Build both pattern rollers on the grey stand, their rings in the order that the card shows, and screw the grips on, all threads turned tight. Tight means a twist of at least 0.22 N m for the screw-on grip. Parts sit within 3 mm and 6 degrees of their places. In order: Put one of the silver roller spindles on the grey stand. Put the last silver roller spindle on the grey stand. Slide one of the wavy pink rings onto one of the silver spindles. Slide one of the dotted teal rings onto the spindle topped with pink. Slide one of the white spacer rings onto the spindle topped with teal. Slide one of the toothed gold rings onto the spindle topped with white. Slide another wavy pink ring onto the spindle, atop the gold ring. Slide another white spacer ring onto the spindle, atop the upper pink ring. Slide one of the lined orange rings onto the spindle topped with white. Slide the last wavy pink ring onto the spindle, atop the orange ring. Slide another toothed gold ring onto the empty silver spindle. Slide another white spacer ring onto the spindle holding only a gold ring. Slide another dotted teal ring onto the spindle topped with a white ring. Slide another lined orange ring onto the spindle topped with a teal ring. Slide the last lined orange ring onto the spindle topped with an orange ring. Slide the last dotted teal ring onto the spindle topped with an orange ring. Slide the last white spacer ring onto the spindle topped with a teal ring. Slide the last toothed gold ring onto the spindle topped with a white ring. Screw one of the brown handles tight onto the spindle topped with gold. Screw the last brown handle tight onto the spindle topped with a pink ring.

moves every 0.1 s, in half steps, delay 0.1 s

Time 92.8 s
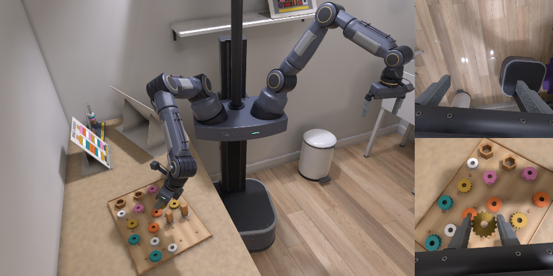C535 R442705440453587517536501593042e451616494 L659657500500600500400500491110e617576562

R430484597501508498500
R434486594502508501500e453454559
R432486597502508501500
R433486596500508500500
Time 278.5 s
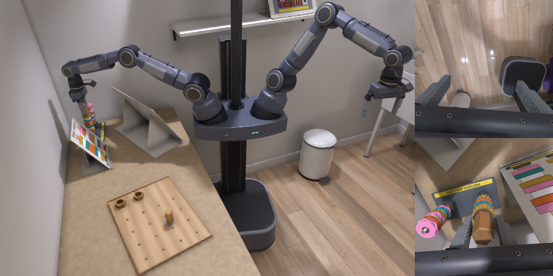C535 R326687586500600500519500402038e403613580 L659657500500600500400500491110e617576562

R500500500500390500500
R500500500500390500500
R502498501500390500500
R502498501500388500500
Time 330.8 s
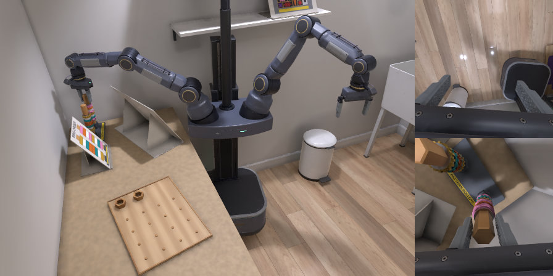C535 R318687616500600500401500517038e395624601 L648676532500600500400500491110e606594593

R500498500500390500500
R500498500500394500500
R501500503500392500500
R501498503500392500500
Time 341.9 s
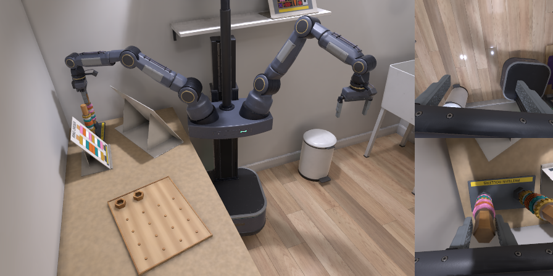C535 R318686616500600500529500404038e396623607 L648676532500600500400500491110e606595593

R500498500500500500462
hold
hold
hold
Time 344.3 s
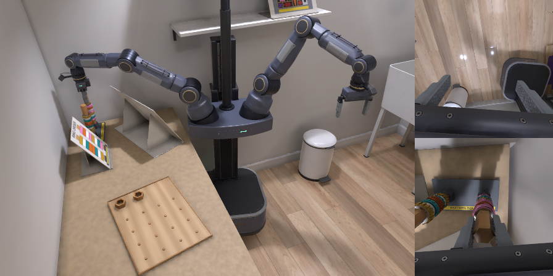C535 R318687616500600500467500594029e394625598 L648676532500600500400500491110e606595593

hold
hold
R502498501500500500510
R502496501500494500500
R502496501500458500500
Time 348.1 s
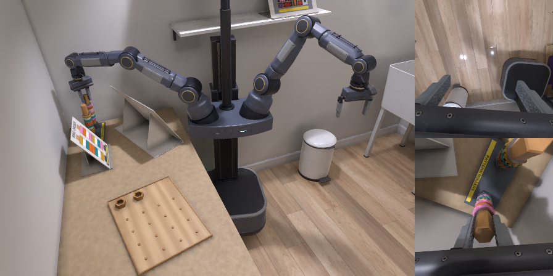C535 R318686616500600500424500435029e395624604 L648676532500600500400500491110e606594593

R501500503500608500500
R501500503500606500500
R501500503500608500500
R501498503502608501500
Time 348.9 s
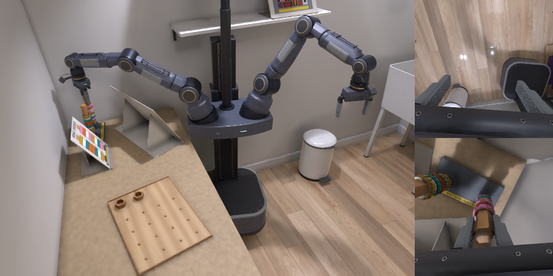C535 R318686616500600499435501576029e394625600 L648676532500600500400500491110e606594593

R502500501502566501500
hold
R501498503500504500500
hold
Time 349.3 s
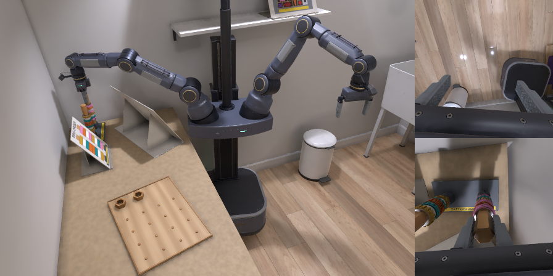C535 R318686616500600500469500595029e394624598 L648676532500600500400500491110e606594593

hold
R502498501500500500510
R502496501500492500509
R502496501500456500500
R502496501502416501500
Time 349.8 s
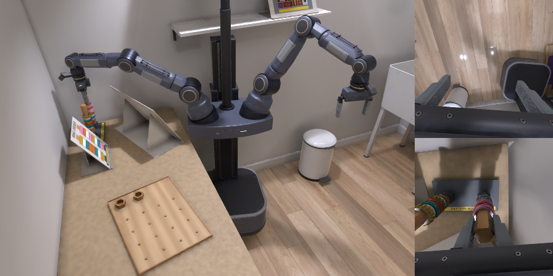C535 R318686616500600499464501593029e394625598 L648676532500600500400500491110e606594593

R502496501502396501500
R502498501500392500500
R501500503500392500500e501500519
R502500501500392500500
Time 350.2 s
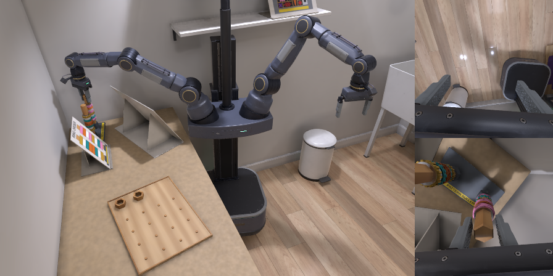C535 R318686616500600500411500545038e395624600 L648676532500600500400500491110e606594593

R502498501500390500500
R500498500500394500500
R501498503500392500500
R502498501500392500500
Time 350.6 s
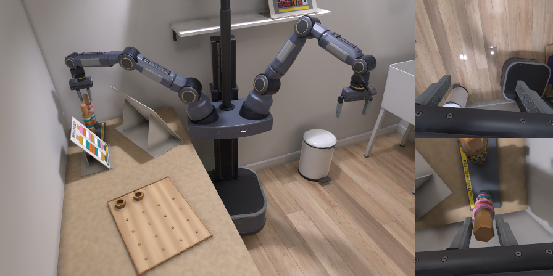C535 R318686616500600500405500468038e395624602 L648676532500600500400500491110e606595593

R502498501500392500500
R502498501500390500500
R502498501500392500500
R500500500500392500500
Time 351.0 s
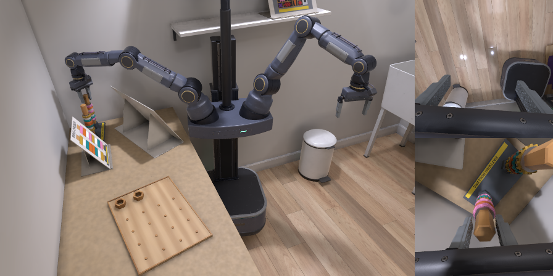C535 R318686616500600500455500411038e396623604 L648676532500600500400500491110e606595593

R502500501500392500500
R502498501500400500500
R502498501500434500500
hold
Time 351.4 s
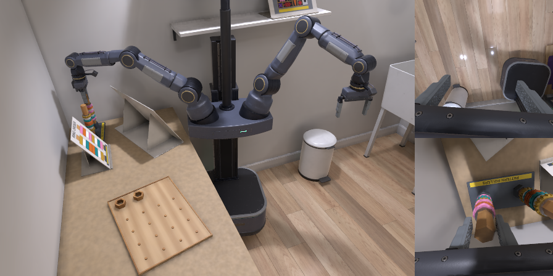C535 R318686616500600500527500404038e396623606 L648676532500600500400500491110e606595593

hold
R502498501500500500462
hold
hold
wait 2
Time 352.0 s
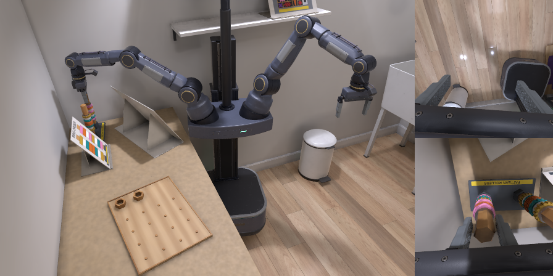C535 R318686616500600500531500405034e396623606 L648676532500600500400500491110e606595593

hold
R502498501500508500500
R502498501500544500500
R502498501500582500500
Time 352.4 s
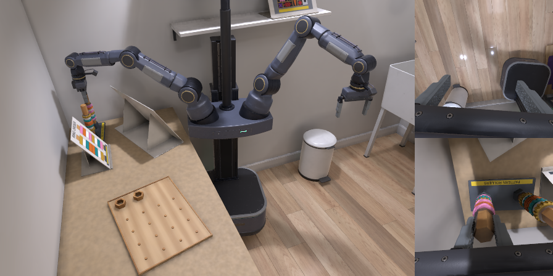C535 R318686616500600500529500404029e396623606 L648676532500600500400500491110e606595593

R502498501500604500500
R502498501500608500500
R501498503500610500500
R501498503500608500500
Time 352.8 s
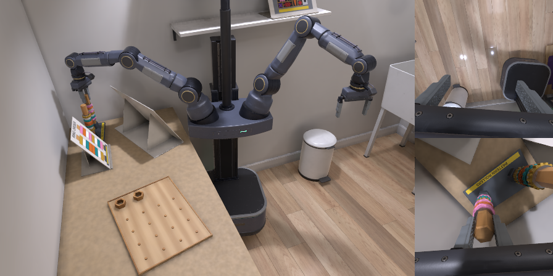C535 R318686616500600500463500407029e396623604 L648676532500600500400500491110e606595593

R501498503500608500500
R502498501500610500500e499498497
R502498501500608500500
R502498501500610500500
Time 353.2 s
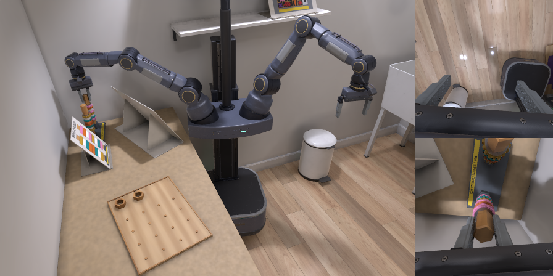C535 R318686616500600500408500460029e395624603 L648676532500600500400500491110e606595593

R502498501500606500500
R502498501500608500500
R501498503500608500500
R502498501500610500500
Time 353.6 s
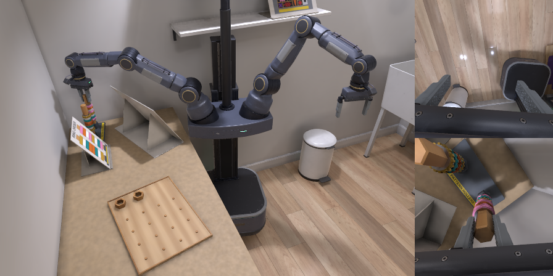C535 R318686616500600499407500536029e395624601 L648676532500600500400500491110e606594593

R502498501500608500500
R502498501501600498500
R502498501501562498500
R502498501500526500500
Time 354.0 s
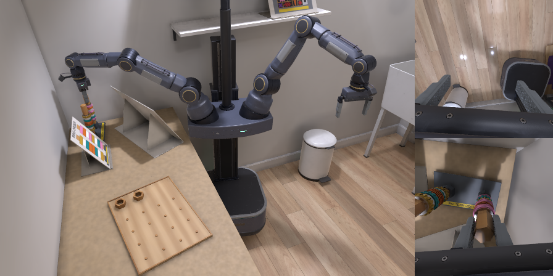C535 R318686616500600499458500591029e394625599 L648676532500600500400500491110e606595593

hold
hold
R501498503500500500510
R501496503500492500509
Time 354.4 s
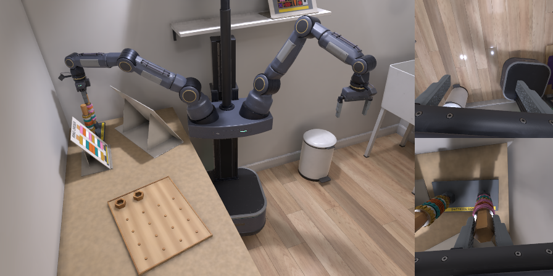C535 R318686616500600500469500595029e394625598 L648676532500600500400500491110e606594593

R502496501500456500500
R502498501500416500500
R502500501500398500500
R502498501500394500500
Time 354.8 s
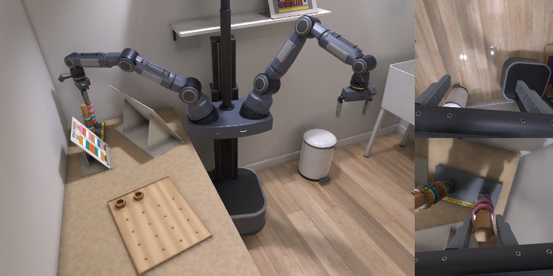C535 R318686616500600500435500576038e394625599 L648676532500600500400500491110e606594593

R502498501500390500500
R502498501500392500500
R502500501500392500500
R502498501500390500500
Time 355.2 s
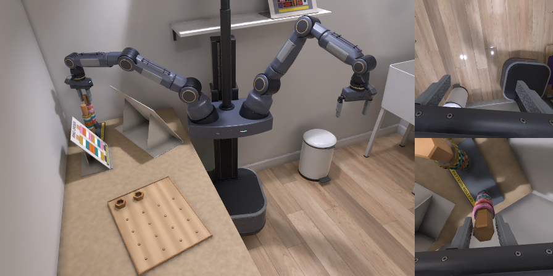C535 R318686616500600500400500507038e395624601 L648676532500600500400500491110e606594593

R502498501500394500500
R502498501498392499500
R502498501498390499500e504500518
R502500501500390500500
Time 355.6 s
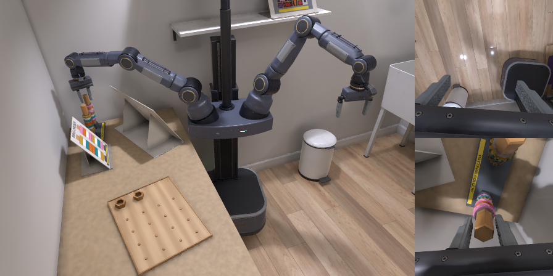C535 R318686616500600500425500434038e395624602 L648676532500600500400500491110e606594593

R502498501499394502500
R502498501500392500500
R501498503500392500500
R499500502500400500500
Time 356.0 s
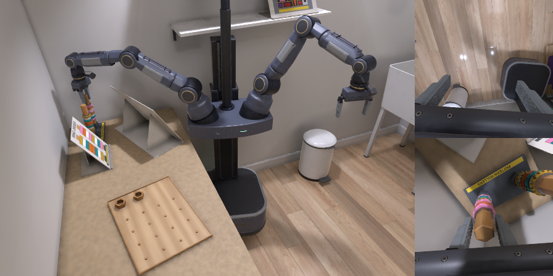C535 R318686616500600500493500400038e396623605 L648676532500600500400500491110e606595593

R500498500500436500500
R502498501500476500500
hold
R502500501500500500462
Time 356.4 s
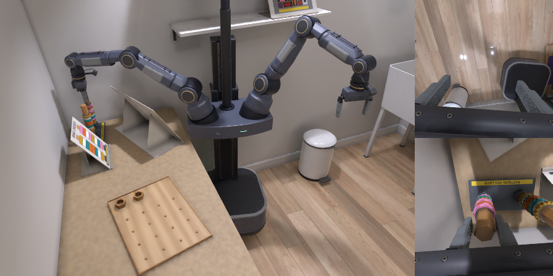C535 R318686616500600500531500405038e396624606 L648676532500600500400500491110e606595593

hold
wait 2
R502498501
hold
R502498501500508500500
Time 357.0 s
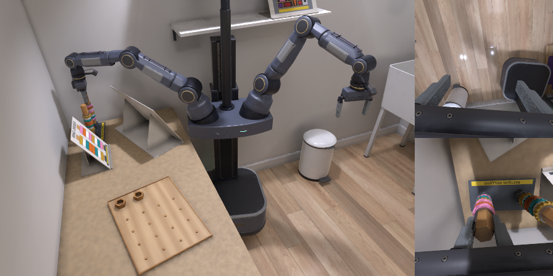C535 R318686616500600500531500405029e396624606 L648676532500600500400500491110e606595593

R502498501500544500500
R502498501500582500500
R502498501500604500500
R502498501500608500500
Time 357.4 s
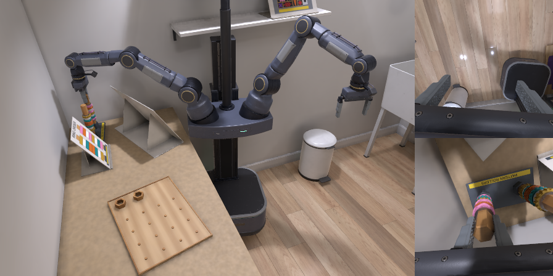C535 R318686616500600500502500400029e396624605 L648676532500600500400500491110e606595593

R502498501500610500500
R502498501500610500500
R502498501500608500500
R502498501500606500500
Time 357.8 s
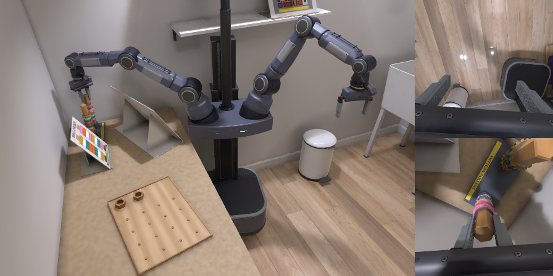C535 R318686616500600500430500429029e395624603 L648676532500600500400500491110e606595593

R502498501500606500500
R502498501500608500500
R501498503500608500500
R501498503500610500500
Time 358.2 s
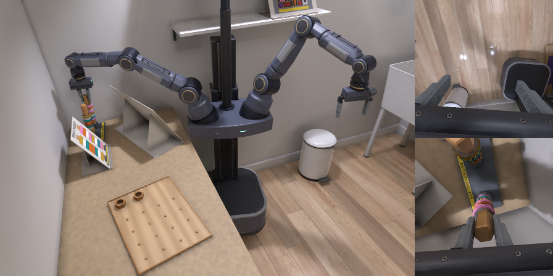C535 R318686616500600500400500498029e395624601 L648676532500600500400500491110e606595593

R502498501502606501500e498498495
R502498501502606501500
R501498503500610500500
R501498503500604500500
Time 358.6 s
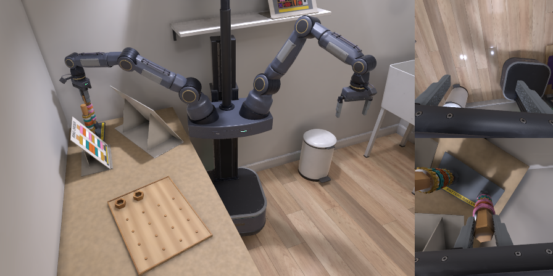C535 R318686616500600500427500569029e395624600 L648676532500600500400500491110e606595593

R502498501500566500500
R502498501
R502498501500504500500
hold
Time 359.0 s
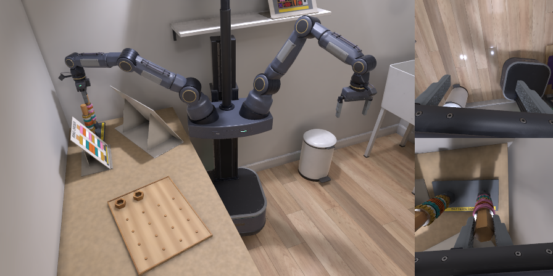C535 R318686616500600499469500595029e395624599 L648676532500600500400500491110e606595593

hold
R501498503500500500510
R501498503500500500509
R502496501
hold
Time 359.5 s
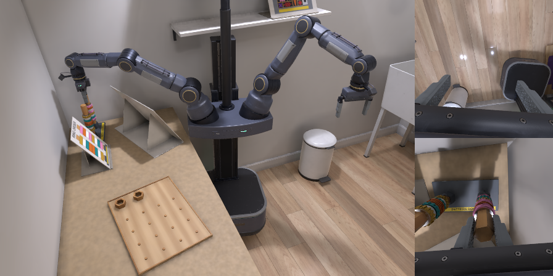C535 R318686616500600499469501595029e394625599 L648676532500600500400500491110e606595593

hold
hold
R502500501500492500500
R501500503500456500500
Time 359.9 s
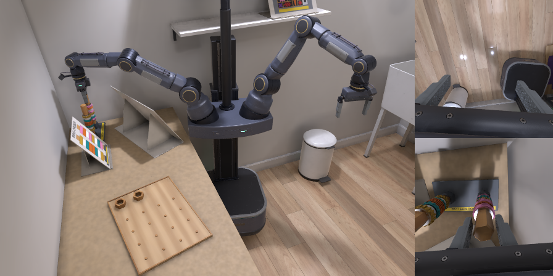C535 R318686616500600500469500595038e395624599 L648676532500600500400500491110e606595593

R501498503500418500500
R502498501500396500500
R502498501500390500500
R502498501500390500500
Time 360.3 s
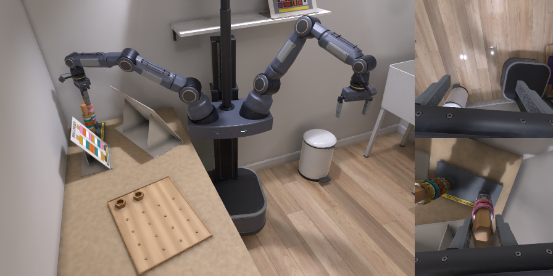C535 R318686616500600500428500569038e395624600 L648676532500600500400500491110e606595593

R502498501500392500500
R502498501500394500500
R502500501500392500500
R502500501500392500500
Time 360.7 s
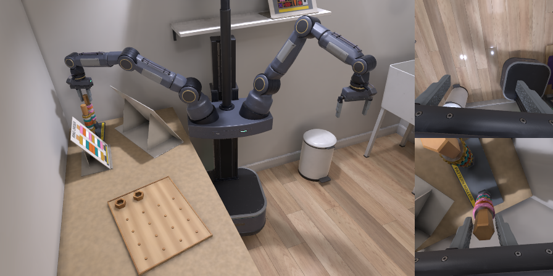C535 R318686616500600500400500497038e395624601 L648676532500600500400500491110e606595593

R500498500500390500500
R502498501500392500500
R502498501500392500500
R502498501500392500500e502498517
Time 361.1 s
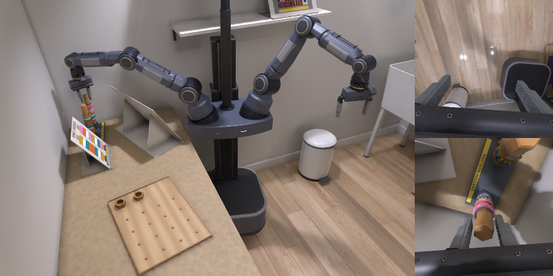C535 R318686616500600500431500427038e395624603 L648676532500600500400500491110e606595593

R500498500500392500500
R501498503500392500500
R502498501500400500500
R502498501500436500500
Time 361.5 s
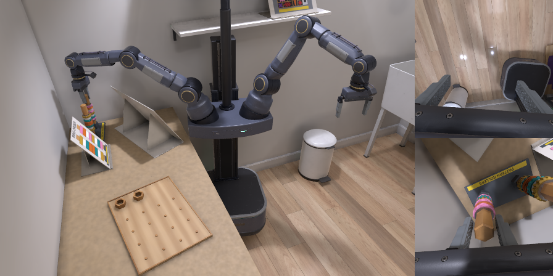C535 R318686616500600500503500400038e396623606 L648676532500600500400500491110e606595593

hold
hold
R502500501500500500462
hold
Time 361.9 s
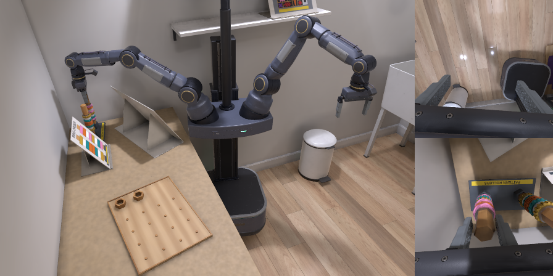C535 R318686616500600500531500405038e396623606 L648676532500600500400500491110e606595593

hold
hold
hold
hold
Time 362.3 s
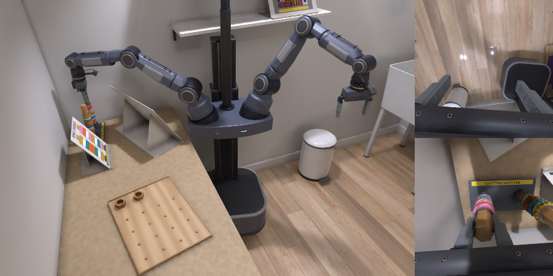C535 R318686616500600500531500405029e396623606 L648676532500600500400500491110e606595593

R502498501500508500500
R502498501500544500500
R502498501500584500500
R500498500500604500500
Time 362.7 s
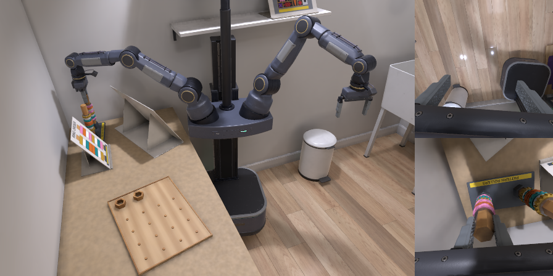C535 R318686616500600500510500401029e396623606 L648676532500600500400500491110e606595593

R499498502500608500500
R501498503500610500500
R502498501499612502500
R502498501501610503500
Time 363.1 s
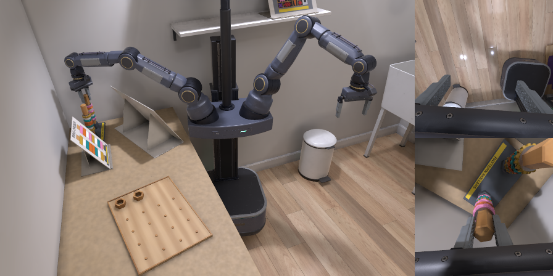C535 R318686616501600500437500423029e395624604 L648676532500600500400500491110e606595593

R502498501500610500500
R501498503500608500500
R501498503500606500500
R501498503500602500500
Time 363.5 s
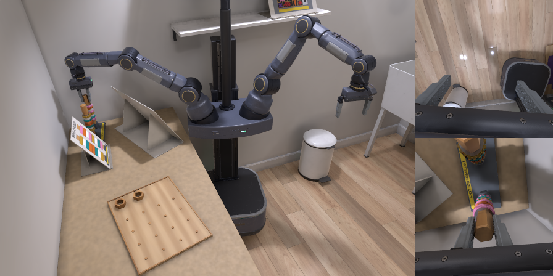C535 R318686616500600500400500491029e395624602 L648676532500600500400500491110e606595593

R502498501502590501500
R502498501502576501500
R501498503500562500500
R501498503500546500500
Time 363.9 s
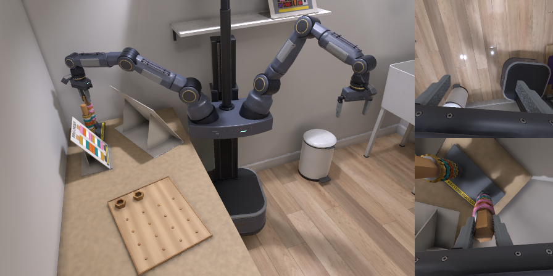C535 R318686616500600500413500550029e395624600 L648676532500600500400500491110e606595593

R502498501500534500500
R502498501500520500500
hold
hold
